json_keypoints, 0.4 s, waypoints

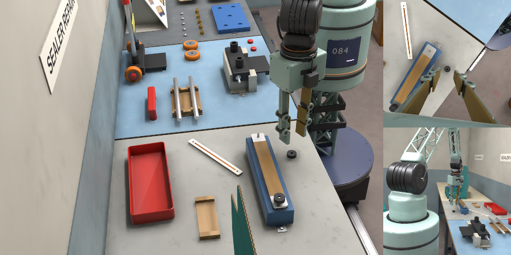R 641 -328 895, 1 0 -100, -43 90 0, 46. Camera 1639 -638 1684, -80 3 -59, 9 99 -8
{"arm": {"points": [640.3, -327.6, 1015.1, 655.5, -357.6, 895.3, 626.8, -298.0, 895.0]}}

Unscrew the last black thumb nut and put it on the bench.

{"arm": {"points": [669.3, -338.7, 1040.5, 664.5, -371.9, 920.6, 674.6, -306.5, 920.4]}}
